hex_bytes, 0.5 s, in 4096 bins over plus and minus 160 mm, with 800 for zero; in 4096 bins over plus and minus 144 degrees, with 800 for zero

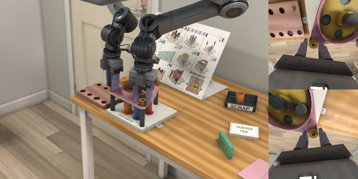R 42 657 1243, 0 100 0, 93 0 -37, 38. L -76 656 1365, 0 100 0, 48 0 -88, 38. Base. Camera 770, 1 44 90, 100 -2 0

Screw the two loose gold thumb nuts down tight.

8008008008007FF4AD9918008008007FE7FF4A8992800800800
